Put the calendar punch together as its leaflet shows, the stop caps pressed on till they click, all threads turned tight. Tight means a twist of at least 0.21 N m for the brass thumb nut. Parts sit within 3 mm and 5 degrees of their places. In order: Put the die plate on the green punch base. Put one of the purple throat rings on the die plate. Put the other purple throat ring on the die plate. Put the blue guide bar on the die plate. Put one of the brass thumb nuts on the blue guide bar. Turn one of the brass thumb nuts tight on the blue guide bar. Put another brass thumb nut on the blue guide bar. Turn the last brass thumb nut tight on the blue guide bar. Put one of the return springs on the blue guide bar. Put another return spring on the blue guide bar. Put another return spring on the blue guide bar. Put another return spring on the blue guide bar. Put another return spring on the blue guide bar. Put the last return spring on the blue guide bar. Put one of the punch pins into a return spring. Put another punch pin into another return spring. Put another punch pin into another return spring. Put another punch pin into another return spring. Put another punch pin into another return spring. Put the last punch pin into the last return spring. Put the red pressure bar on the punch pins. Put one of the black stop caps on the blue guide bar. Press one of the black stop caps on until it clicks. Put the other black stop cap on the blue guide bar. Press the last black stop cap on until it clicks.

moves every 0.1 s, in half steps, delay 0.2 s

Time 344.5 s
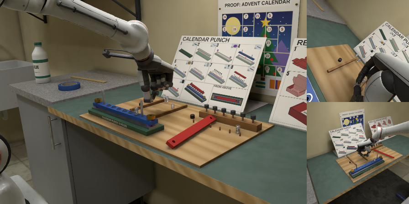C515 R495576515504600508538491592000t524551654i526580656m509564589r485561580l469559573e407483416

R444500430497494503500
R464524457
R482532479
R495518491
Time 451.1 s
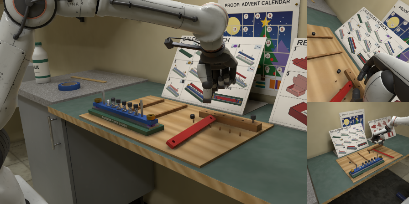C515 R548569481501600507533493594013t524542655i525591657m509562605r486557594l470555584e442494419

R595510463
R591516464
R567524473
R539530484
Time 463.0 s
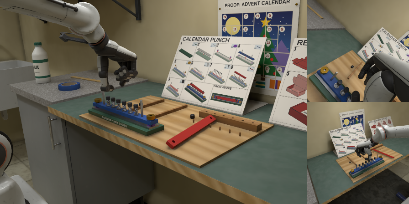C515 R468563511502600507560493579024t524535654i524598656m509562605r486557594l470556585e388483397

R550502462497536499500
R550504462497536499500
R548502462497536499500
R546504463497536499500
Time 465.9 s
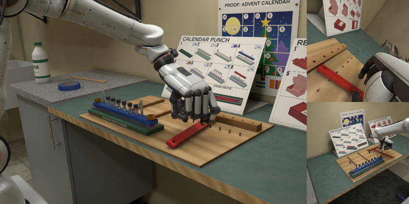C515 R527582466502600499579498439024t524535654i524598656m509562605r486557594l470556585e418486424

R499518498
R498524501
R498522501
R499522498
R499518498
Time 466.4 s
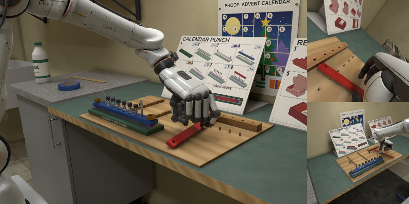C515 R527586467502600499579498439024t524535654i524598656m509562605r486557594l470556585e419486425

R504514494
R509510490
R513504487
R514500487
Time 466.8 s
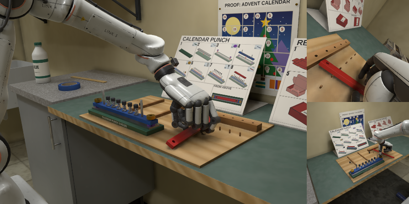C515 R528590466502600499579498439024t524535654i524598656m509562605r486557594l470556585e421487426

R509498490t500501500
hold
R496498501
R493498504t500502500
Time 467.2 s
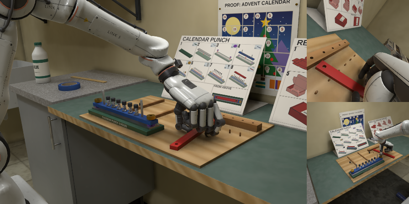C515 R530591464502600499579498439025t523533655i524598656m509562605r486557594l470556585e422487426

R491498505
R491498505
R492498503t500499500
R496498499500502500500
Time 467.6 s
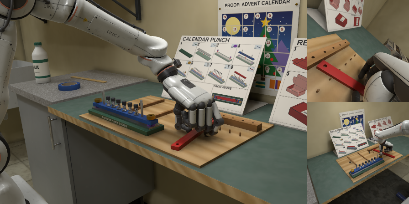C515 R529591465502600499579498439023t524535655i524598656m509562605r486557594l470556585e421487426

hold
hold
R500500500500496500500t500502500i500498500
R500500500500492500500t500503499m500500499r500500499l500500499
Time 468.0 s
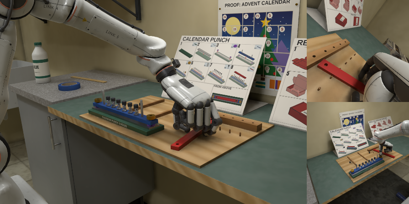C515 R529591465502600499579498439024t524534655i524598656m509562605r486557594l470556585e421487426

R499502498500492500500t500502500m500501500r499500500l501500500
R499502498t500502500i500498500m500500499r500500499l500500499
Rt500500501i500500501m500500501r500500501l500500501
hold
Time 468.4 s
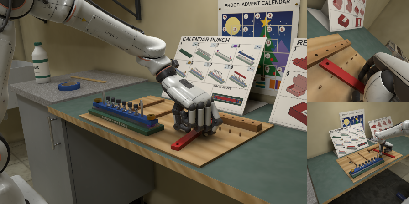C515 R529591466502600499582498442021t524537654i524596656m509562605r486557593l470556584e421487426

hold
hold
Rt501505500i501495500
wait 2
Ri500495500
Ri500495500
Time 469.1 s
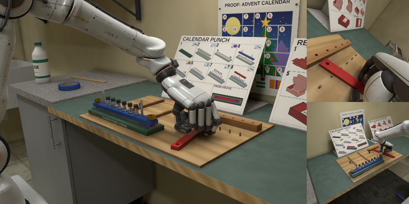C515 R529591466502600499582497442015t524540655i525593657m509562606r486557594l469556585e421487426

Rt500502500i500495500
Rt500503500i501495500
Rt500501500i501495500
Rt500499500i501495500
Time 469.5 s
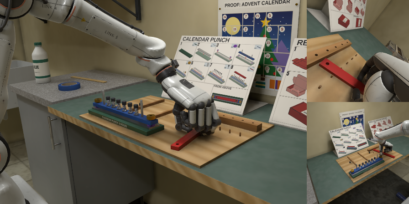C515 R529591466502600499582497442012t524542655i525589657m509562606r486557594l469556585e421487426

Rt500504498i500496498m500500499r500500499l501500499
Rt501512495i501489494m500500496r500500496l501500496
Rt502520491i503483490m500499495
Rt502521491i503482490m500500495r500500496l501501496
Rt503521491i504481490m500500495r500500496l501501496
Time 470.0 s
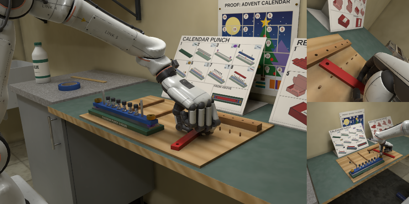C515 R529591466502600499582498442009t524543654i525586656m509562604r486557593l470556584e421487426

Rm500500496r500500496
Rt502521491m500500496r500501496l500501497
Ri503480490m500500496r500501496l500501497
R499488498m500500496r500501496l500501497
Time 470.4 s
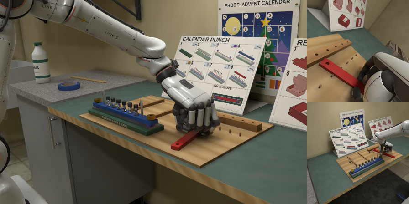C515 R529591466502600499582498442008t525544654i527586656m509561597r486557587l470557578e421487426

R499466498m500500496r500501496l500501497
R496440501502496499500
R491420505500488500500t503521491m500501497r499502498l500501498
R479416512500480500500
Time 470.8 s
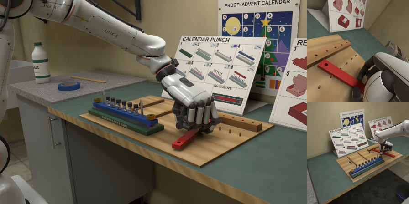C515 R529587466502600499582498443008t524544654i527585656m509562592r486558582l469558574e418486424

R463424521500472500500m500502498r499502498
R451436530500468500500
R444446534500464500500
R442460535502464499500
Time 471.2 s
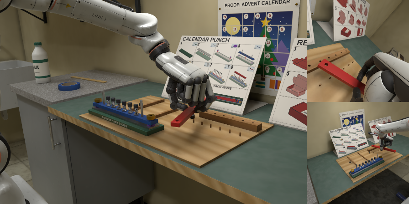C515 R523570469503600499591497458009t524545654i527586657m509563589r486560580l469559573e408483417

R441470537503464501500
R443476537501464502500
R444478534501464502500
R444478534503464501500
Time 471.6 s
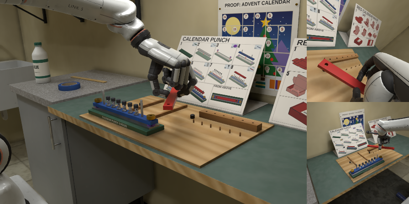C515 R510562478503600500599497484009t524545654i527586657m509564589r486560580l469559573e398482409

R444476534503462501500
R445478536501462502500
R445478536501464502500
R445478536503464501500
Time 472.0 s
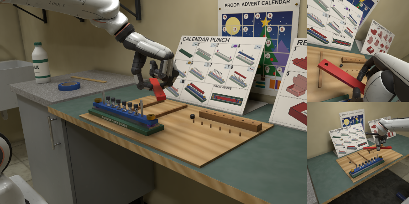C515 R499558484504600500600496509009t524545654i527586657m509564589r486560580l469559573e392482404

R443476537503464501500
R437478539503462501500
R434480542501462504500
R434494542501466504500
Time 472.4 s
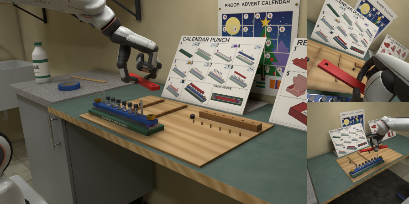C515 R485553494504600501592496539009t524545654i527586657m509564589r486560580l469559573e387483396

R436514541503468501500
R453534531503474501500
R479542513501484504500
R495538504501492504500
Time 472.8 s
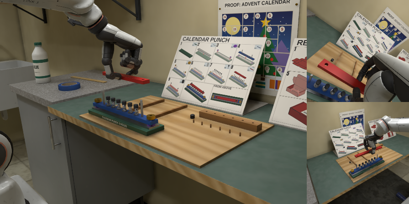C515 R472553502504600502580496560009t524545654i527586657m509564589r486560580l469559573e386484393

hold
R501502497
hold
hold
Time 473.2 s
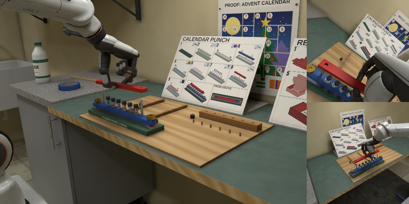C515 R470560504503600502575497566009t524545654i527586657m509564589r486560580l469559573e386484394

hold
R500516500500502500500
R500532500502506499500
R500526500
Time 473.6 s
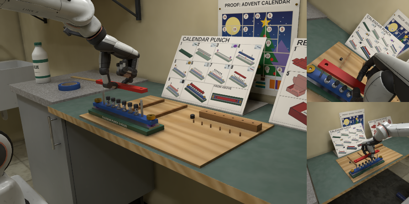C515 R470560504502600503575497565009t524545654i527586657m509564589r486560580l469559573e386484394

R499512498503502497500t504521491r500501499
R499508498
R499508498
R502508499
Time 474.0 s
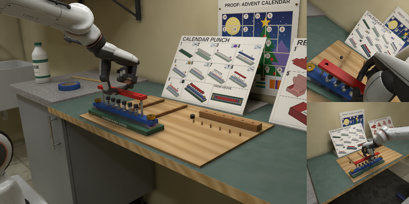C515 R470566504504600504577495563009t525545655i527586657m509564589r486561580l469559572e387484394

R501508497
R499508498
hold
hold
R500500500
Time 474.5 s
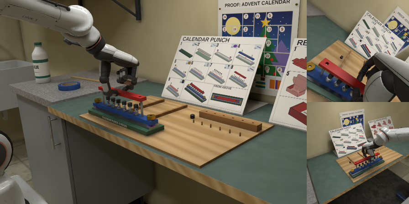C515 R470566504504600504577494563009t525545654i527586656m509564589r486561579l469559572e386484394

R499490498
R501486497498498501500
R501486497496496501500
R499496498498496501500
R499502498501498497500
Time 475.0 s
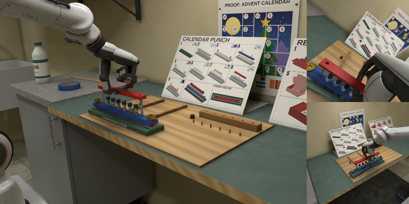C515 R470565504503600502576496565009t526545655i527586657m509564589r486561579l469559572e387484394

R499508498
R499508498
R501508497
R502506499
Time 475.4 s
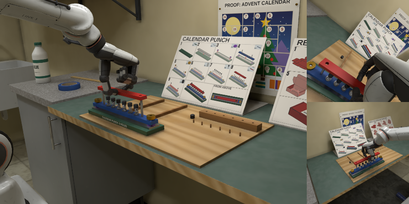C515 R470566504504600503576495565009t526545655i527586657m509564589r486561579l469559572e386484394

R500504500
hold
hold
hold
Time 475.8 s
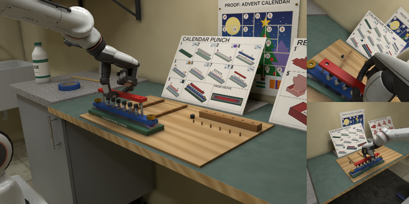C515 R470568504504600503576495565009t525545655i527586657m509564589r486561579l469559572e387484394

R499506498
R499514498
R499516498
R499514498
R499508498
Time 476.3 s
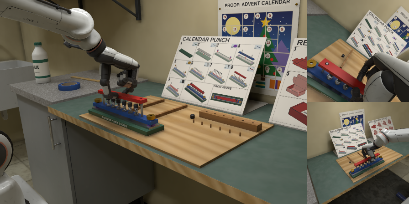C515 R470570504504600503576495565009t525545655i527586657m509564589r486561579l469559572e387483394

hold
hold
R501500497t503516493i502485492
Rt501505498i500494498
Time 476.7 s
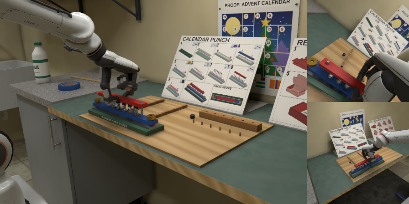C515 R470572504504600503576495565009t526545655i527586657m509564589r486561579l469559572e387483395

Rt500499500i500501500
Rt500499500
Rt500498500i500502500
Rt500498500i500502500
R500500500t499494501i499506500m500499503r500499502l500499502
Rt499495500i499507499m500499508r500496504l500499504
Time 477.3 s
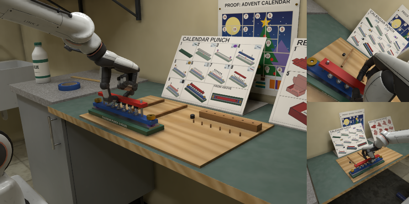C515 R470572503504600503576495565012t525542655i526588657m509564589r486561579l469559572e387483395

Rt499498500i498505500m500497510r500497508l500498504
Rm500499510r500499505l501498508
Ri499500500m500500508r500500504
Rr500500503l501499506
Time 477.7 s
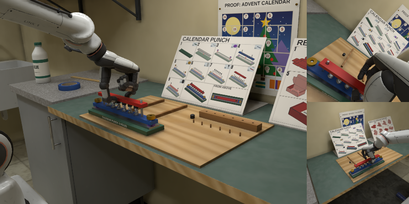C515 R470572504504600503576495565019t525538655i525595656m509562596r486557584l469558576e387483395

Rm500500503r500500503
Rm500500502r500500503
Rr500500503l501500501
R501494497t500503500i500497500r500500504
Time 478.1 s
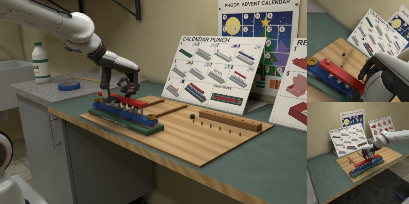C515 R470572504504600503576495565018t524538655i524595657m509561605r486557590l469556584e387483395

R506470498t500502499i500498499r500500502
R516450499500498500500t500507498i501493498m500500497r500500498l500500498
R552458499500492500500t500499500i500499500m500501500r500500501l500500501
R589482499501488502500t500503499i501495499m500500498r500500499l500500499
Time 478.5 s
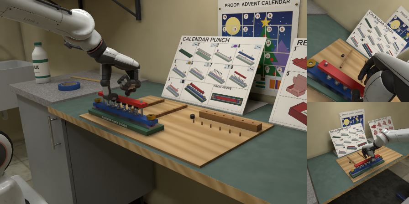C515 R471566504505600503575494566014t524541654i524592656m509562605r486557593l470556584e387483395

R608508499501486502500t500498501i500501501m500500502r500500502l500500501
R609522498500486500500t500501500i500498500m500500501r499500500
R609530496500484500500t500499501i499502501m500500502r500500501
R607532497502484499500
